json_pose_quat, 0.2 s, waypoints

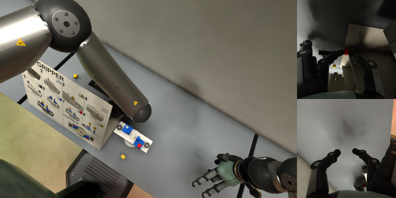R 403 -418 1003, -1 0 -100, -96 27 1, 30, tips 0 -25 145, 23 103 129, 0 23 147, -23 103 129. L 404 80 879, -3 51 -86, -100 -9 -1, 9, tips 0 14 145, 23 -89 140, 0 -13 147, -23 -89 140. Base. Camera 274 -121 1582, 37 10 -93, 51 -85 11
{"right": {"position": [0.403, -0.418, 1.003], "rotation": [0.002, 0.604, -0.797, -0.003], "gripper": 0.030, "thumb": [0.000, -0.025, 0.145], "index": [0.023, 0.103, 0.129], "middle": [0.000, 0.023, 0.147], "ring": [-0.023, 0.103, 0.129]}, "left": {"position": [0.404, 0.080, 0.879], "rotation": [0.183, -0.712, 0.650, 0.191], "gripper": 0.009, "thumb": [0.000, 0.014, 0.145], "index": [0.023, -0.089, 0.140], "middle": [0.000, -0.013, 0.147], "ring": [-0.023, -0.089, 0.140]}, "base": [0.000, 0.000, 0.000]}

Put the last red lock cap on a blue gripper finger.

{"left": {"position": [0.420, 0.071, 0.892], "rotation": [0.169, -0.724, 0.644, 0.180], "gripper": 0.000, "thumb": [0.000, 0.010, 0.144], "index": [0.023, -0.087, 0.141], "middle": [0.000, -0.007, 0.145], "ring": [-0.023, -0.091, 0.139]}}
